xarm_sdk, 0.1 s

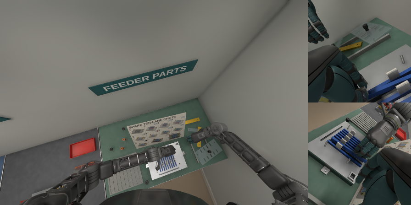R 251 -297 142, 0 0 -100, -38 93 0, 42, tips 15 19 124, 21 75 125, 4 76 125, -12 76 122. L 157 -127 68, -7 -15 -99, -29 95 -13, 3, tips 15 -37 125, 21 -55 126, 4 -56 125, -13 -50 122. Base. Head 0 69. Camera 216 0 992, 36 0 -93, 0 -100 0
right.set_servo_cartesian([250.8, -296.6, 142.4, -179.8, 0.0, -157.8])
right.set_gripper_position(370)
right.move_thumb(14.6, 18.6, 124.3)
right.move_index(21.0, 75.4, 125.5)
right.move_middle(4.0, 75.5, 125.0)
right.move_ring(-12.4, 76.0, 121.8)
left.set_servo_cartesian([157.0, -126.9, 68.2, -172.7, -6.1, -163.7])
left.set_gripper_position(28)
left.move_thumb(15.3, -37.4, 124.5)
left.move_index(20.6, -55.1, 125.6)
left.move_middle(3.9, -55.9, 125.2)
left.move_ring(-12.6, -50.0, 121.6)
base.move(0.0, 0.0, 0.0)
head.move(0.0, 68.8)

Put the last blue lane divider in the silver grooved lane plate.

right.set_servo_cartesian([250.6, -296.6, 142.3, -179.8, 0.0, -157.8])
right.move_thumb(15.3, 18.4, 123.7)
right.move_index(21.0, 75.5, 124.9)
right.move_middle(4.0, 75.7, 125.0)
right.move_ring(-12.5, 75.9, 121.7)
left.set_servo_cartesian([156.4, -126.8, 68.1, -172.8, -6.3, -163.2])
left.set_gripper_position(7)
left.move_thumb(15.0, -39.9, 124.5)
left.move_index(20.5, -53.9, 125.2)
left.move_middle(3.9, -55.2, 125.0)
left.move_ring(-12.6, -50.5, 121.7)
base.move(-0.1, 0.2, 0.0)
head.move(0.1, 68.6)
